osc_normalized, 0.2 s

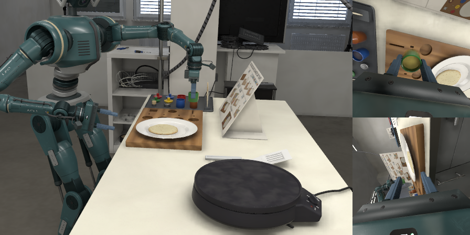R 362 -197 921, 83 51 -24, -20 -12 -97, 50. L 568 174 978, 0 1 -100, 34 -94 -1, 47. Base. Camera 1208 -1494 1432, -38 87 -30, 91 41 3

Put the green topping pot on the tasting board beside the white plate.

[0.000, 0.000, 0.000, 0.000, 0.000, 0.000, 0.09, 0.119, -0.204, -0.110, 0.000, 0.000, 0.000, 0.31, 0.000, 0.000, 0.000]
